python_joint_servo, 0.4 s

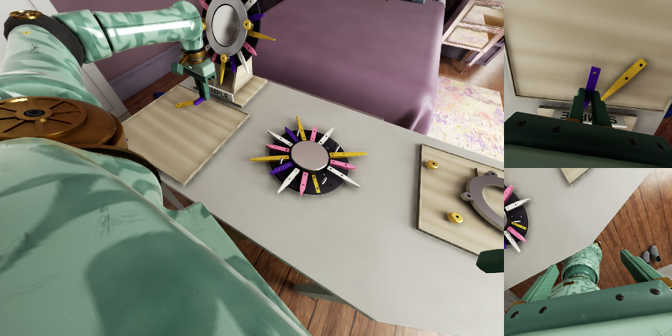R joints 122 43 -73 129 -110 130 -136, 383 -155 256, 0 0 -100, 0 -100 0, 110. L joints 86 88 -77 87 120 -99 39, 447 586 58, 0 0 -100, -17 99 0, 13. Torso joints 172. Base. Head 48 57. Camera 192 52 454, 36 40 -84, 74 -67 0
right.servo_j([2.133, 0.746, -1.282, 2.249, -1.926, 2.260, -2.371])
right.gripper.move(0.110)
left.servo_j([1.500, 1.538, -1.341, 1.527, 2.094, -1.727, 0.684])
left.gripper.move(0.013)
torso.move(0.172)
base.move(0.000, 0.000, 0.000)
head.move(0.835, 0.996)

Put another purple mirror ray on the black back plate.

right.servo_j([2.125, 0.747, -1.286, 2.250, -1.930, 2.255, -2.370])
left.servo_j([1.603, 1.413, -1.362, 1.667, 2.112, -1.854, 0.917])
left.gripper.move(0.000)
torso.move(0.174)
